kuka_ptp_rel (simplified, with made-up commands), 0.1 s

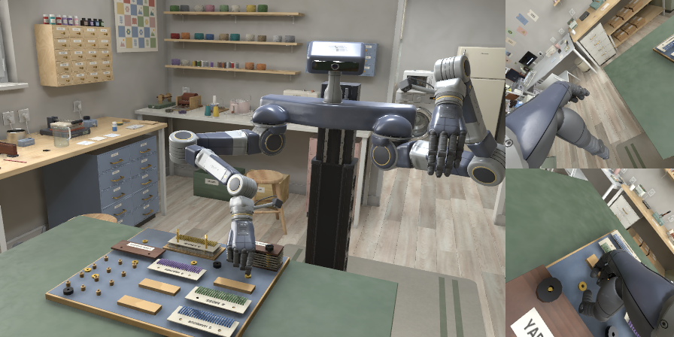R joints 46 87 -103 106 55 -50 50, 502 -115 860, 0 0 -100, 92 40 0, 14, tips 17 26 106, 17 67 107, 6 44 74, -10 40 66, -22 39 60. L joints 60 100 -32 91 80 -116 26, 443 323 1212, 0 0 -100, -100 0 0, 96, tips 15 12 123, 21 -106 124, 4 -106 125, -13 -107 122, -28 -104 102. Torso joints 516. Base. Camera 1509 271 1482, -90 -34 -29, -36 93 3

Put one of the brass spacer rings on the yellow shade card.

R: PTP_REL {A1 -0.20, A2 -0.84, A3 -0.52, A4 -0.37, A5 -1.07, A6 0.24, A7 0.29}
